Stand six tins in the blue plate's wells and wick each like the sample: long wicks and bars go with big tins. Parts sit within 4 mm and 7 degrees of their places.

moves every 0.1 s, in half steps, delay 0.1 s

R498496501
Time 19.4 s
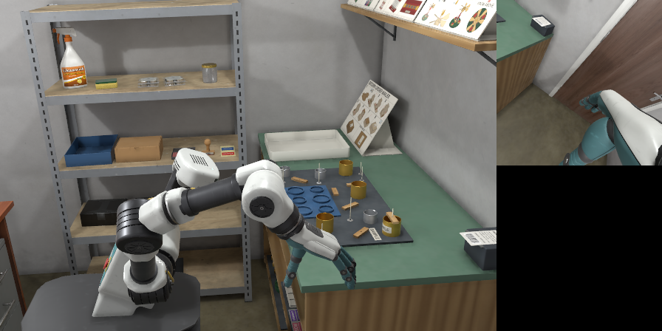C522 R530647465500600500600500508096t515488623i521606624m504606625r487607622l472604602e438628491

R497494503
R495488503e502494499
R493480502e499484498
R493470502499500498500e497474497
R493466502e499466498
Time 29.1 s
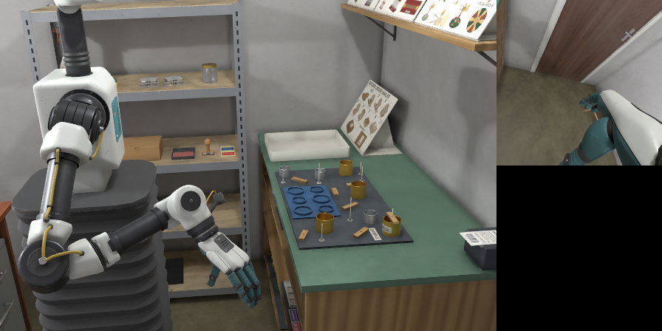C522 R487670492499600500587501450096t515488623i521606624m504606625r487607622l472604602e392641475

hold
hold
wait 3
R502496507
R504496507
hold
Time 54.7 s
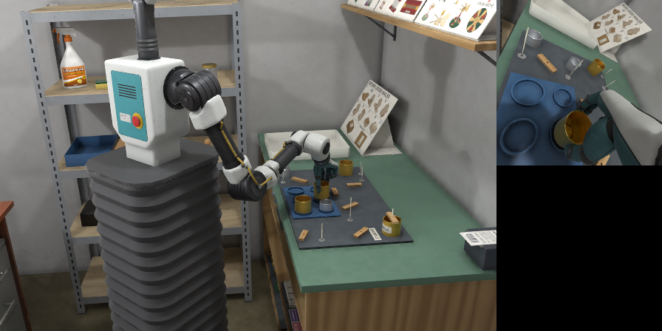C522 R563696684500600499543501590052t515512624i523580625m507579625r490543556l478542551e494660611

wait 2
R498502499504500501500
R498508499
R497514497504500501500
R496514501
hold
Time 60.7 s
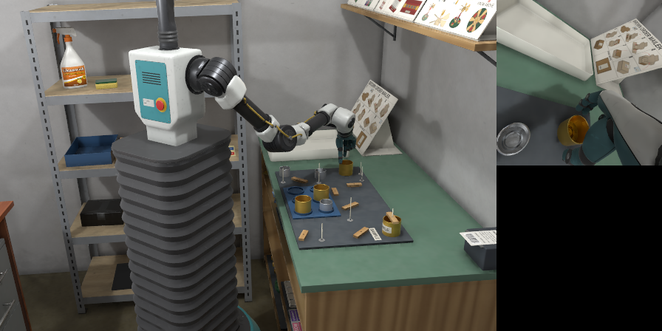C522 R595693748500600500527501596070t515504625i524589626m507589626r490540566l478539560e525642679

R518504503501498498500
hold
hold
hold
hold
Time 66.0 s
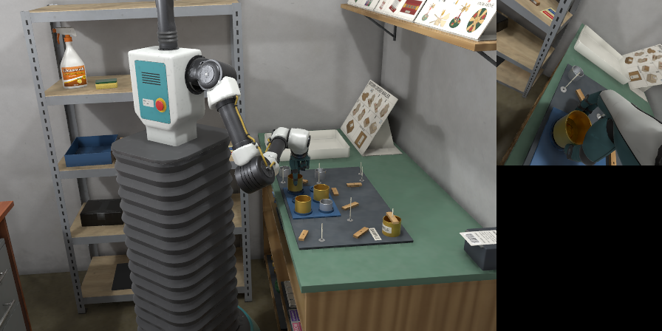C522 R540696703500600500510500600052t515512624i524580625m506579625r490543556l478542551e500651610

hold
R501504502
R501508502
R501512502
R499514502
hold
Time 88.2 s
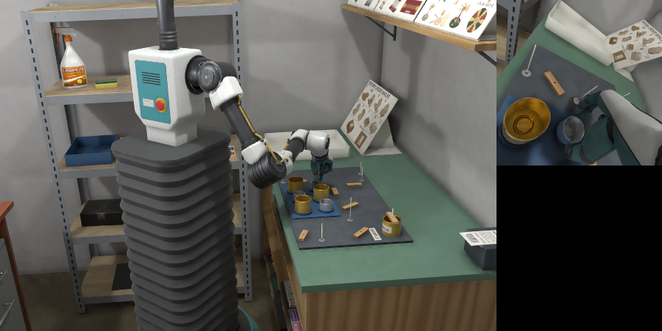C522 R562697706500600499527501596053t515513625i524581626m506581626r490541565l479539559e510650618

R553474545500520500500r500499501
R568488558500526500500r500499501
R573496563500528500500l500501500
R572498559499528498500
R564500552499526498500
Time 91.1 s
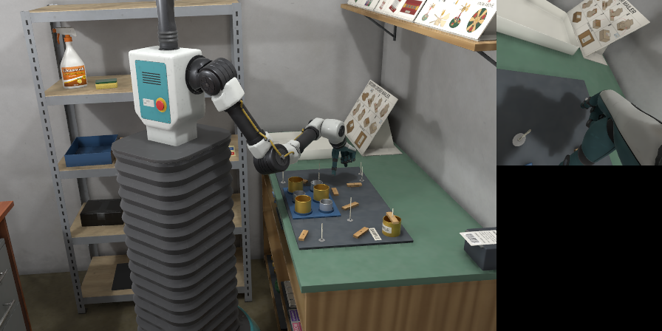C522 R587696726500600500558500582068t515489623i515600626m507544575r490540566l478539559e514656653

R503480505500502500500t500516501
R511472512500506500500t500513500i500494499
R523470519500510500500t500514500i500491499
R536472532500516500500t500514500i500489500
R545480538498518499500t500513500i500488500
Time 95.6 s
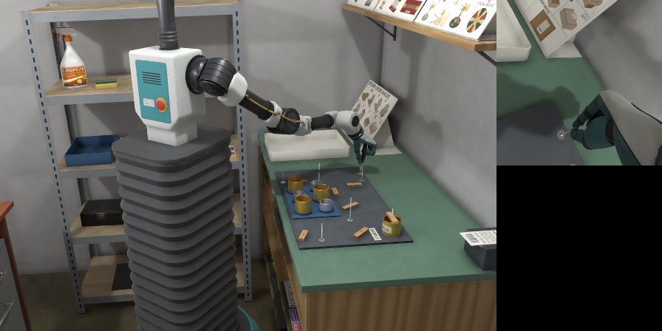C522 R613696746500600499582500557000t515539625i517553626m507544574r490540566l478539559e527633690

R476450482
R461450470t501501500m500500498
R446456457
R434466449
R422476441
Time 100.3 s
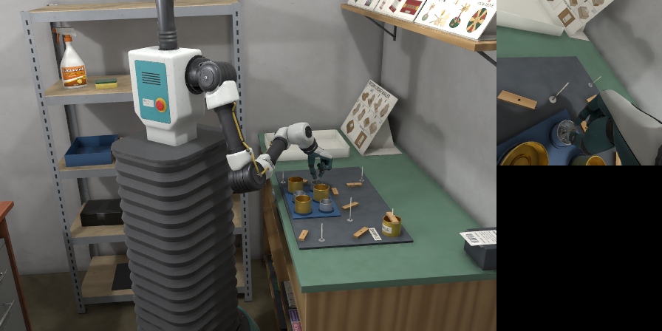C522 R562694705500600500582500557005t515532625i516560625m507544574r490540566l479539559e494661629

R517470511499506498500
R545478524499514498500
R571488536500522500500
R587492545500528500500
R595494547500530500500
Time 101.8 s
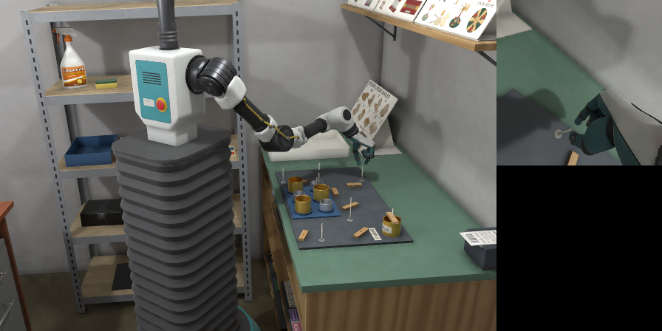C522 R611691729499600500600501508005t515532625i516561625m507544574r490540566l479539559e521645680

hold
hold
hold
hold
R497496497
hold
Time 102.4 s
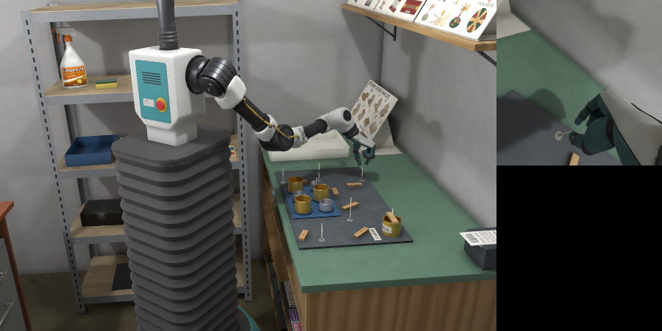C522 R611691729500600500600500508005t515532625i516561625m507544574r490540566l479539559e520646679

R497494497
hold
hold
hold
R498508499
R496520499
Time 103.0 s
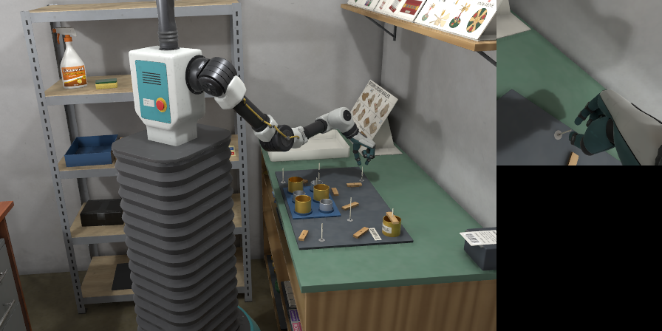C522 R611691729500600500600500508005t515532625i516561625m507544574r490540566l479539559e520646679

R496524499
R496518499
R498508501501500498500
hold
hold
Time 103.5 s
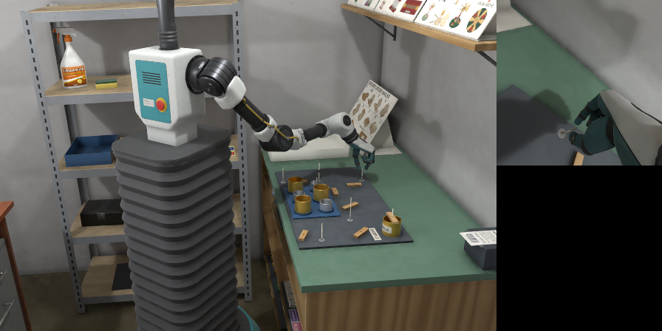C522 R611697729500600500600500508005t515532625i516561625m507544574r490540566l479539559e520646680

hold
Rt500506500i501495500
hold
Rt500506500i500495500
Rt500505500i500495500
Rt500505500i500495500
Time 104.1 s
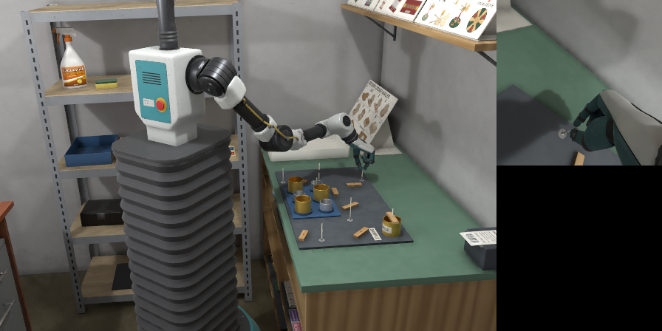C522 R610697729500600500600500508000t515538625i516556626m507544574r490540566l479539559e520646680

Rt500502499i500498499
R496488499m500500499r500500499
R498474499l500500499
R498464499m500500498
R498458499
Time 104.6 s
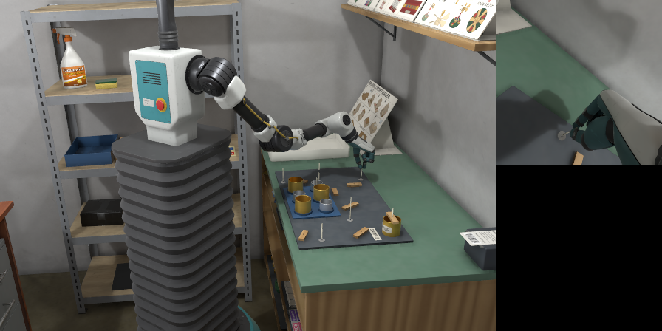C522 R611694729500600500600500508000t515538625i517552626m507544573r490540565l479539559e520646679

R496468499
hold
R498492499
hold
hold
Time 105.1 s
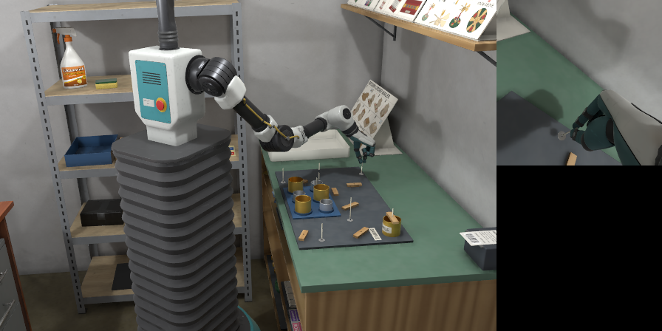C522 R611689729500600500600500508000t515538625i517551626m507544572r490540565l479539558e521646679

B499500501
B491500510
B477499525
B463498541
R490490491 B451497554
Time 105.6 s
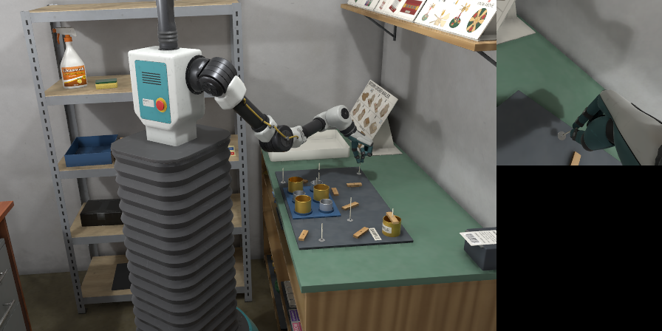C522 R605690733500600499599500513000t515538625i517551626m507544572r490540565l479539558e515646676

B445496560
B446496559
B452496553
R503504509499500502500 B463497542
R502502507 B479498525
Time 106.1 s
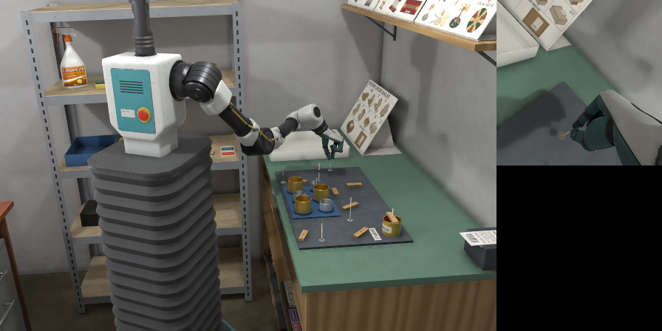C522 R576688741501600500594499533000t515538625i517551626m507544572r490540565l479539558e501646671

hold
hold
hold
hold
hold
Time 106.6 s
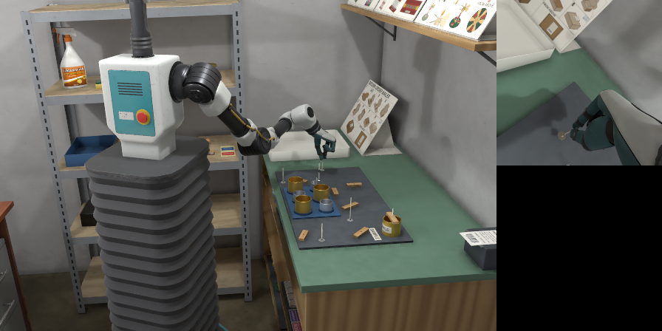C522 R573690744500600500593500536000t515538625i517551626m507544572r490540565l479539558e500646670

hold
hold
hold
hold
hold
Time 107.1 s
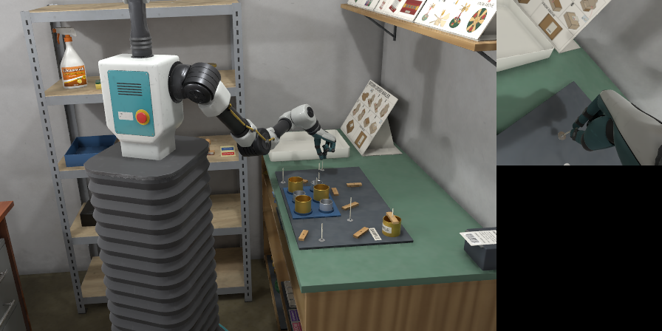C522 R573689743500600500593500536000t515538625i517551626m507544572r490540565l479539558e500646670

R493480496
R486466490
R471456479500502500500
R452456465
R433462451500504500500
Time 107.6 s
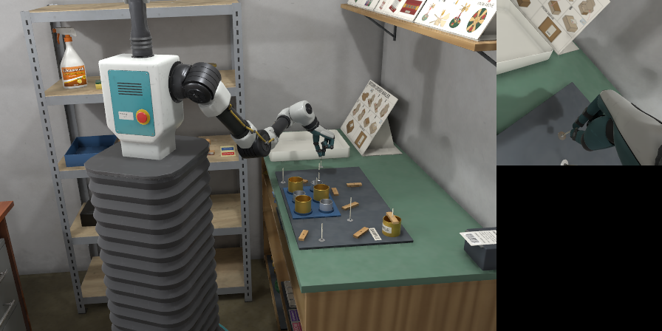C522 R569683740500600500594500535000t515538625i517551626m507544572r490540565l479539558e499649665

R422470439
R421482429498504499500
R425490421498504499500
R434494414499504502500
R442496408499504502500
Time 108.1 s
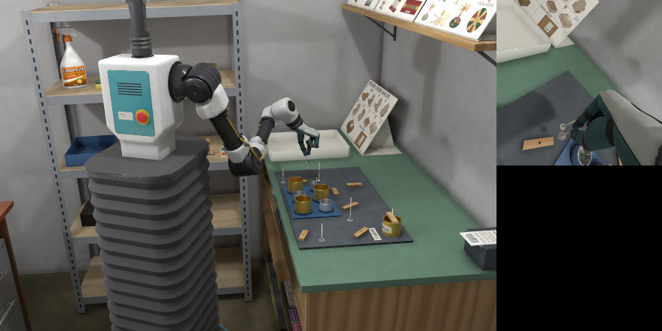C522 R551678723501600500595499532000t515538625i517551626m507544572r490540565l479539558e490660647

R456498401498504501500
R466498396498506501500
R479500396
R487504398500504500500
R493512406500504500500
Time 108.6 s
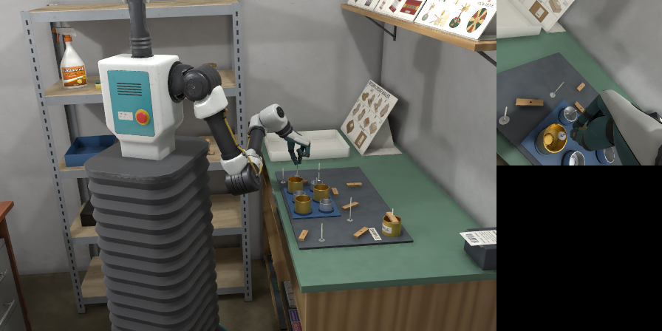C522 R542678700500600500596500528000t515538625i517551626m507544572r490540565l479539558e492661623

R494518421499504502500
R496524449
R496526472
R498518491
R498506499498502499500
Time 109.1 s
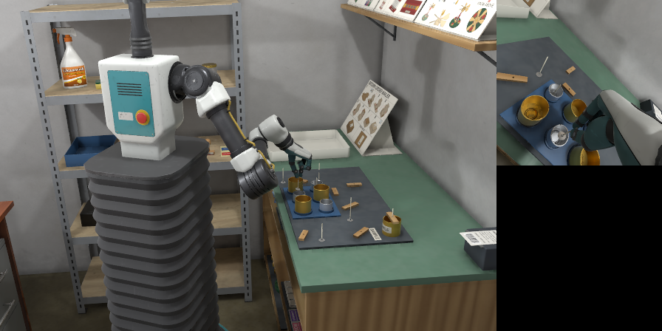C522 R542684682500600500597500526000t515538625i517551626m507544572r490540565l479539558e502649597

R499498504
hold
hold
hold
hold
R499498504
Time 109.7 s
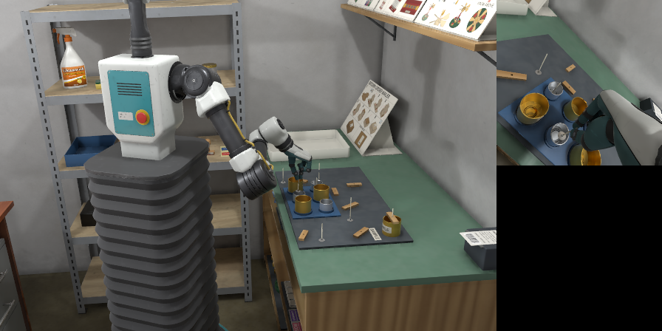C522 R542684682500600500597500525000t515538625i517551626m507544572r490540565l479539558e501649597

R498498506
hold
hold
hold
R501502502
R505508504
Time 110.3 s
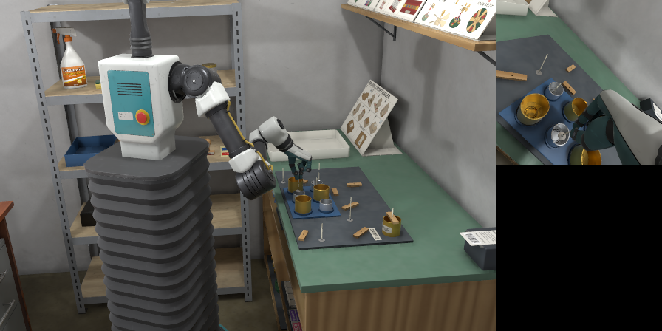C522 R542684682500600500597500525000t515538625i517551626m507544572r490540565l479539558e501650598

R503518503
R499524504
R497530503
R499530504
R499524502
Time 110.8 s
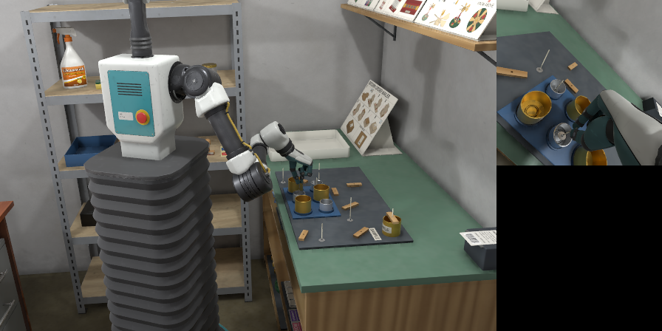C522 R543691682500600499597500525000t515538625i517551626m507544572r490540565l479539558e496653599

R499516502
R498508501
hold
hold
hold
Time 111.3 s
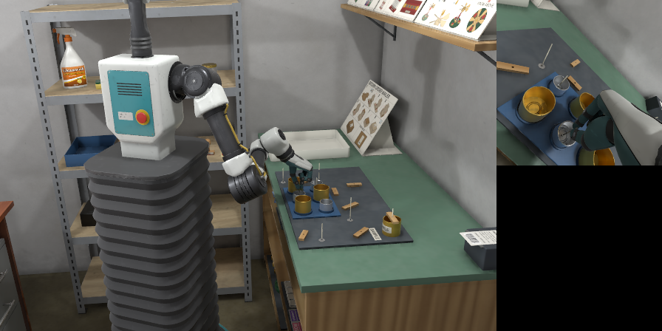C522 R543694682500600500597500525000t515538625i517551626m507544572r490540565l479539558e494654600

Rt501502499i500501500
Rt499500500i500501500
Rt500498500i500502501
Rt500496500i499505501
Rt501492500i498516502m500500501
Ri498512500r500500501l500500501
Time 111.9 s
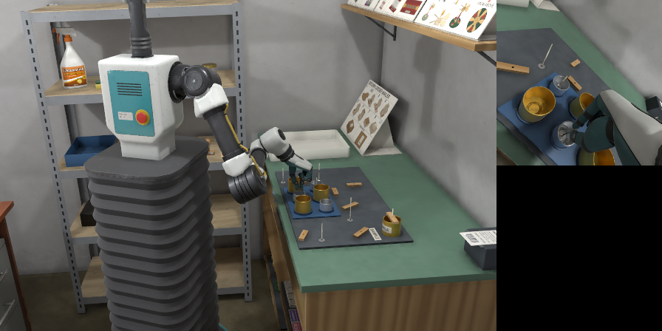C522 R543694682500600500597500525001t515533625i516554626m507544572r490540565l479539558e494654600

Rt500499500i499509500m500500501
Rt500503499i500501498m500500501
hold
Rt500502500
R499490502
R499476502
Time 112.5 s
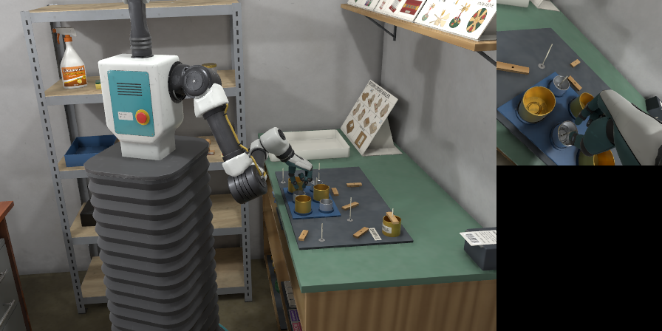C522 R543694682500600500597500525005t515532624i515561626m507544574r490540566l478539559e494654600

R495464511500494500500
R490462528500486500500
R486468548500476500500
R484478562500468500500
R481484570500464500500
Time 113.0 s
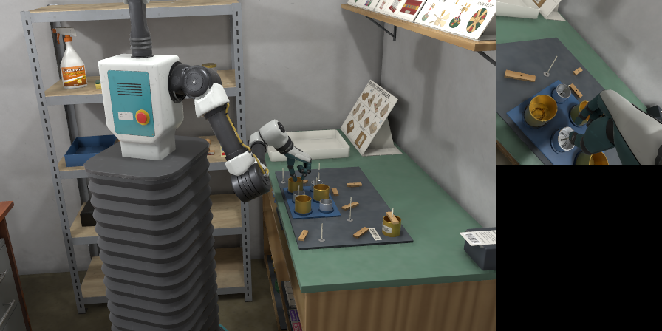C522 R541686689500600500593500537005t515533625i515561626m507544574r490540566l478539559e495656605

R481490571500464500500
R481494571500464500500
R481496571500464500500
R481496571502464501500
R479498569502466501500
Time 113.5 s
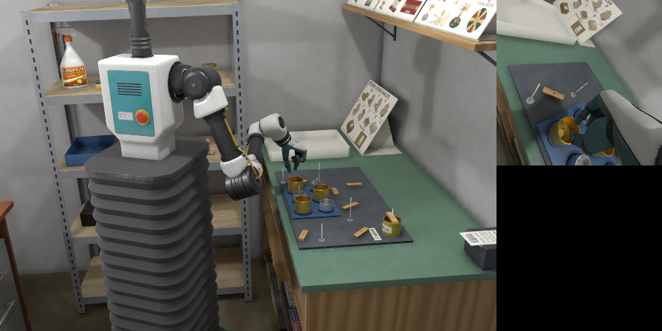C522 R536685707500600499576500565005t515533625i515561626m507544574r490540566l478539559e490662622

R479498569501466498500
R479498569500464500500
R482496568500466500500
R484496560502470501500
R485496550502474501500
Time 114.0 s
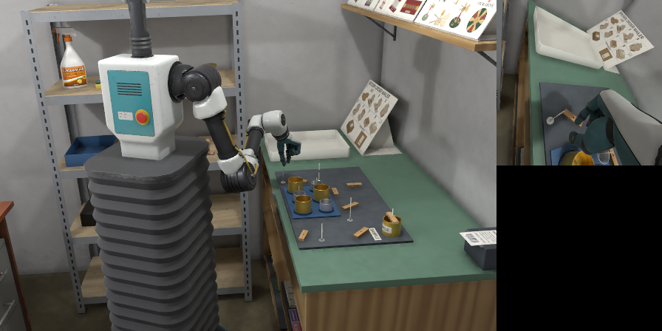C522 R531685725500600499553500585005t515533625i515561626m507544574r490540566l478539559e486663637

R487496536502480501500
R492496521500488500500
R496498507
hold
hold
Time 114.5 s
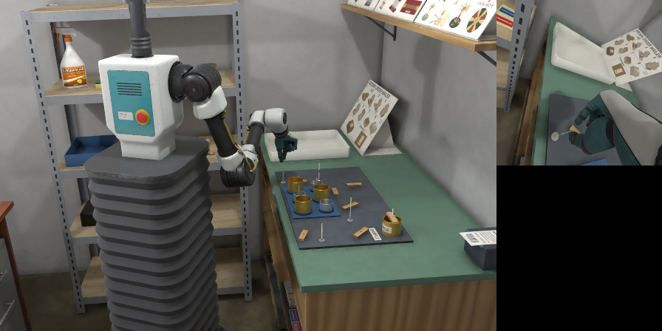C522 R530685731500600500542500591005t515533625i515561626m507544574r490540566l478539559e486662642

R498496499
hold
R498496499
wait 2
R499508498
R499520498
R498524499
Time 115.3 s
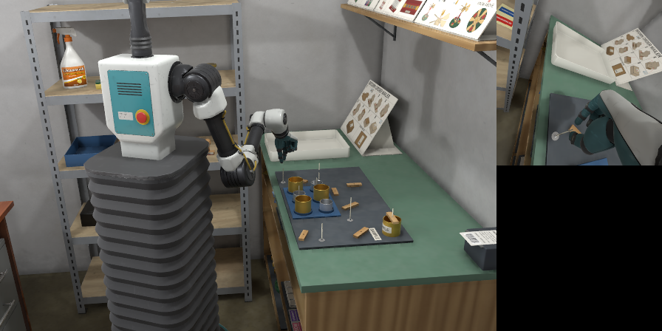C522 R530687731500600500542501591005t515533625i515561626m507544574r490540566l478539559e486663641

R498518499
R498510499
hold
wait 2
Rt500505500i501495500
hold
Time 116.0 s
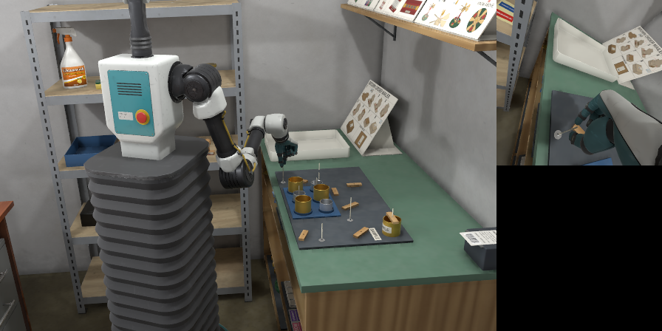C522 R530690731500600500542500591004t515533625i515561626m507544574r490540566l478539559e485663641

Rt500506500i501494500
Rt500505500i501495500
Rt499505500i500495500
Rt500502499i500498499
R498488499i500498499m500500499r500500499l501500499
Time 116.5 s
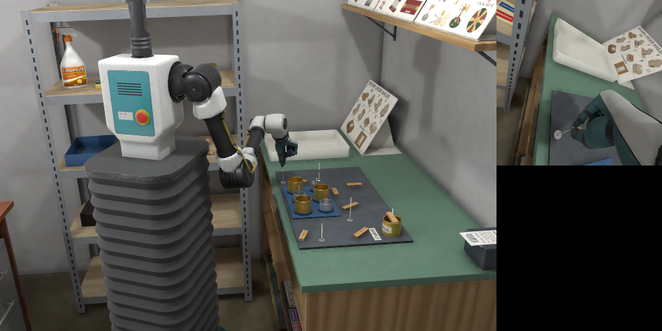C522 R530690731500600500542500591000t515540625i516554626m507544574r490540566l478539559e485663641

R498472499501500498500
R499452496501506498500
R502436488501514498500
R508430473500524500500
R516432453500532500500
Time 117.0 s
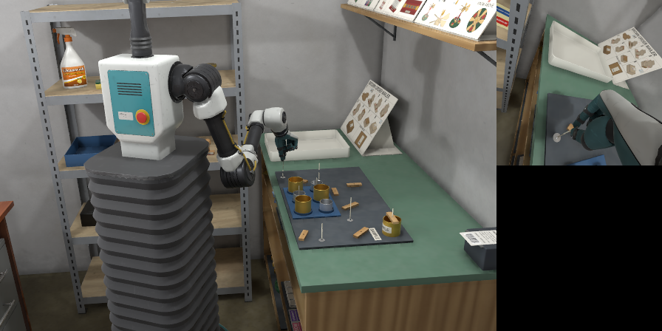C522 R530680729501600500548499588000t515539624i516554626m507544573r490540565l479539558e487662641

R522450433500538500500
R526470418500540500500
R526488418500538500500
R525496424500534500500
R520502441500526500500
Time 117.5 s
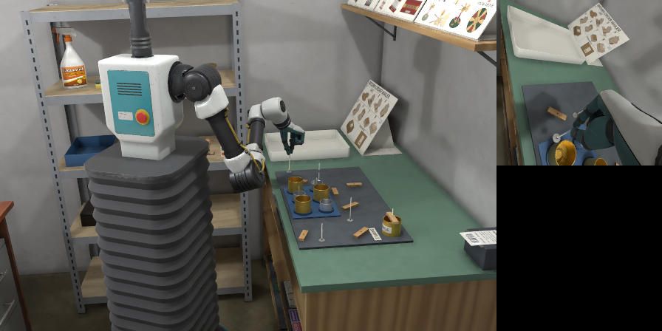C522 R537671711501600501574499567000t515539624i516554626m507544573r490540565l479539558e497659624

R514508460498520499500
R506510479498514501500
hold
R498500499
hold
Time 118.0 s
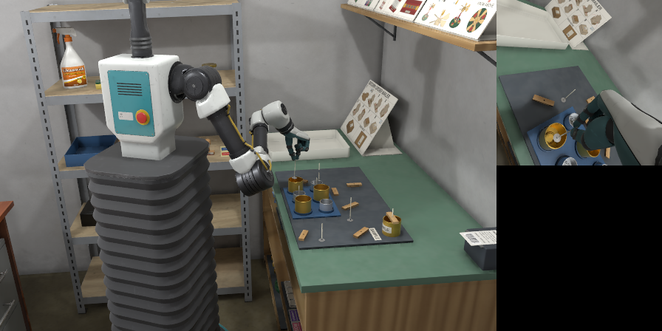C522 R540673703500600500582500557000t515539624i516554626m507544573r490540565l479539558e500657617

hold
hold
hold
hold
R497498503
hold
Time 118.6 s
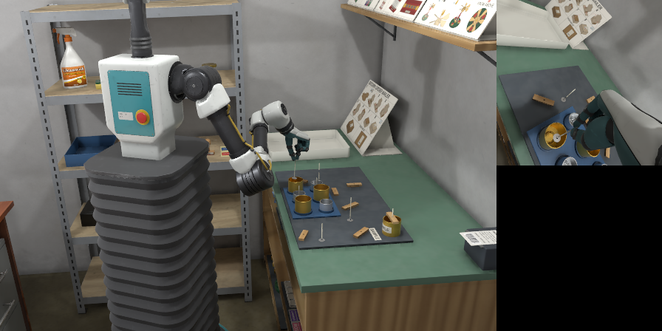C522 R540673703500600500582500557000t515539624i516554626m507544573r490540565l479539558e500657617

hold
hold
R505500506
R508506509
R506520508
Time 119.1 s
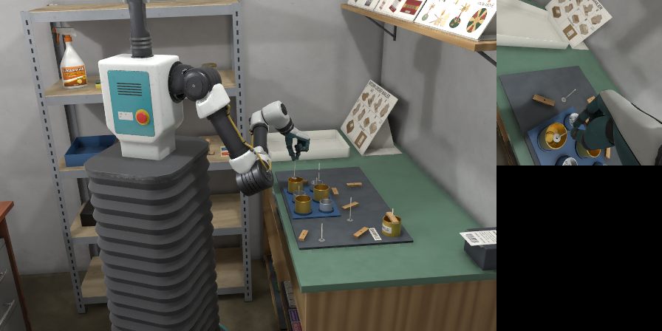C522 R541674704500600500582500557000t515539624i516554626m507544573r490540565l479539558e500657618

R501536504
R498546501501500498500
R498550501
R498540499
R498526499
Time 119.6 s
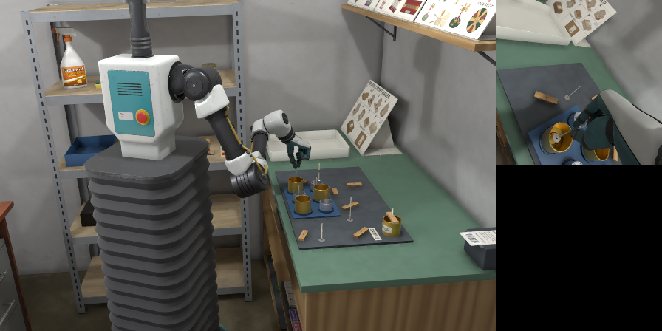C522 R541683704501600500582500557000t515539624i516554626m507544573r490540565l479539558e495659618

R498512501
hold
hold
hold
Rt500501500i500499500
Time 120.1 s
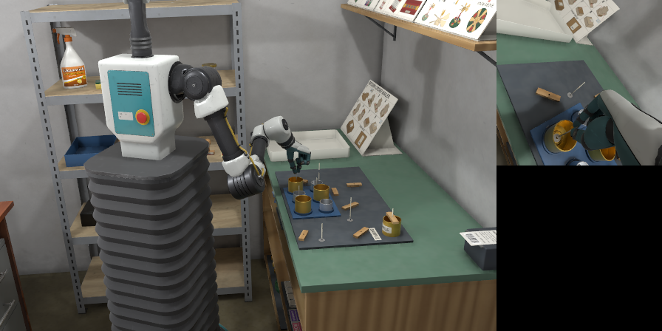C522 R541687704501600500582499557000t515539624i516554626m507544573r490540565l479539558e493660617

Rt499500500i500499500
Rt500498500i500502500
Rt500496500i499504500
Rt500494500i499507500
Rm500500501r500500501l500500501
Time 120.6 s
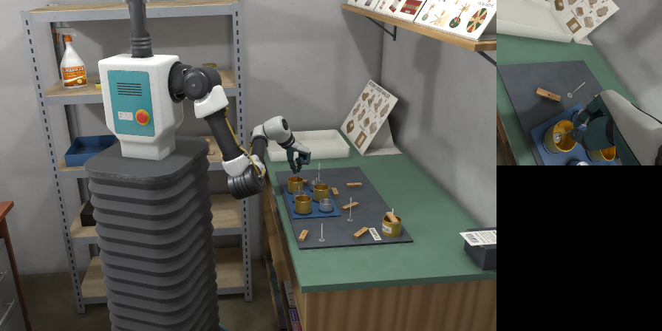C522 R541687704501600500582499557000t515536624i516557626m507544573r490540565l479539558e493660617

hold
hold
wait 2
R499488502
R501476502499500502500
R511470512499506502500
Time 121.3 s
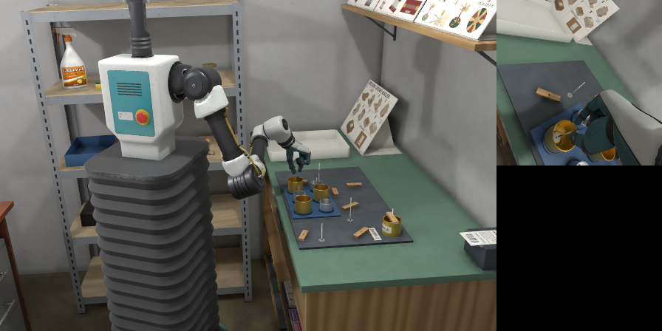C522 R542686704501600500582499557005t515533624i515561626m507544574r490540566l479539559e494659618

R529476528500518500500
R544488542500528500500
R554494551498534499500
R561496556498536499500
R563496556500536500500
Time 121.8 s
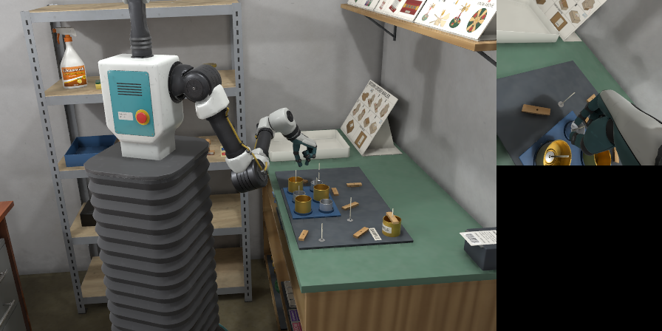C522 R552683713500600500592501539005t515533624i515561626m507544574r490540566l479539559e496659637

R559498553501536498500
R553498547501532498500
R539504537501526498500
R526508524501520498500
R513508512501512498500
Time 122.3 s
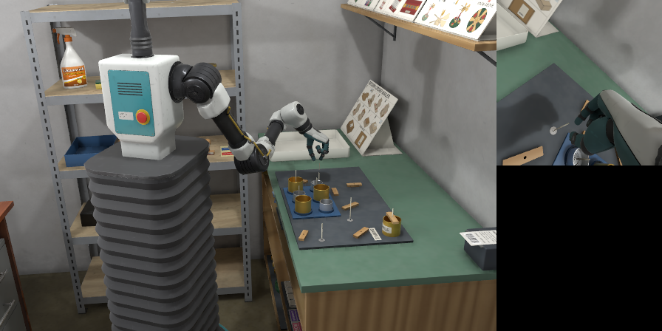C522 R565684725499600500599501512005t515533624i515561626m507544574r490540566l479539559e498654657

R505502504501506498500
R498498499
hold
hold
hold
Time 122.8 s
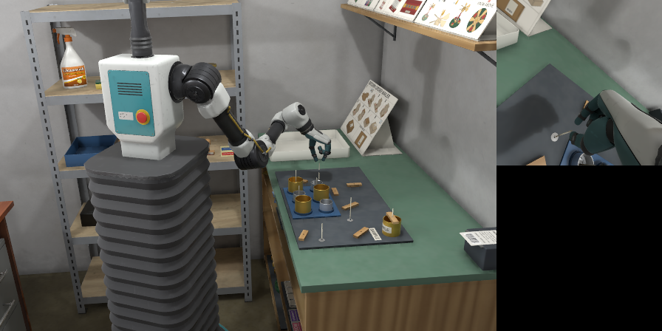C522 R566685726500600500600500508005t515533624i515561626m507544574r490540566l479539559e497653659

hold
R499496498
hold
hold
R497496497
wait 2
R498508499
R496520499
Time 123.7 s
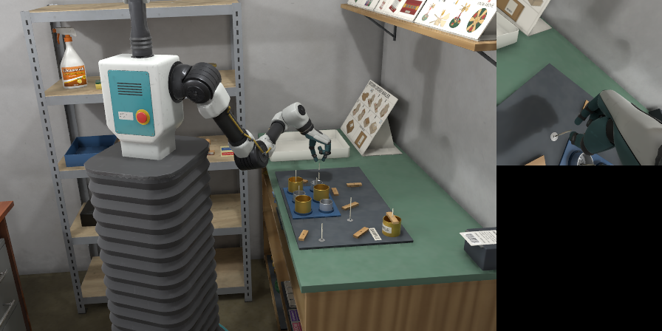C522 R566685726500600500600500508005t515533624i515561626m507544574r490540566l479539559e497654658

R496524499
R496516499
R496508499
hold
hold
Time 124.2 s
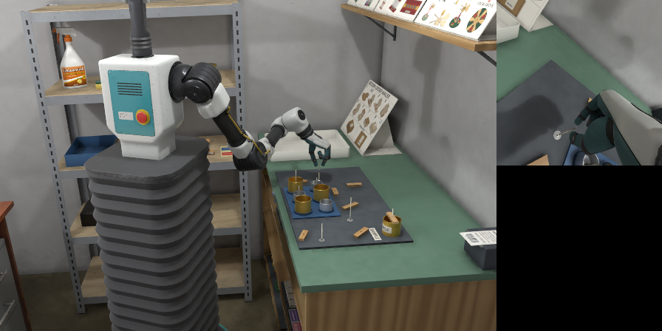C522 R566690726500600500600500508005t515533624i515561626m507544574r490540566l479539559e496654658

hold
Rt501506500i501493500
hold
Rt500506500i501492499
Rt500505500i501494499
R498488499t500503500i501497500
